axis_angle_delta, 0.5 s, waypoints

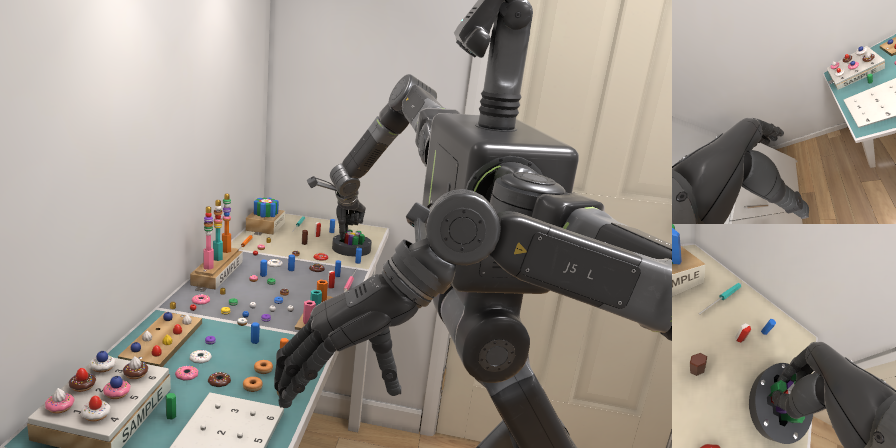R 144 -746 847, 1 2 -100, -36 -93 -2, 4, tips 15 32 124, 16 59 126, 7 45 63, -10 42 56, -22 41 51. L 276 439 1113, 0 0 -100, -100 0 0, 96, tips 15 12 123, 21 -106 124, 4 -106 125, -13 -107 122, -28 -104 102. Base. Camera 353 1010 1503, -10 -94 -33, -99 8 7

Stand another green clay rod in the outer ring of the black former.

right position: 0.0 0.0 0.0; rotation: 0.09 0.01 1.00 0.6; gripper: 0.9; thumb: 0.0 -0.3 0.0; index: 0.0 0.3 0.0; middle: 0.0 0.0 0.0; ring: 0.0 0.0 0.0; little: 0.1 -0.1 0.1
left position: 0.0 -0.1 0.0; rotation: -0.04 0.97 0.23 0.1
base: 0.0 -0.1 0.0
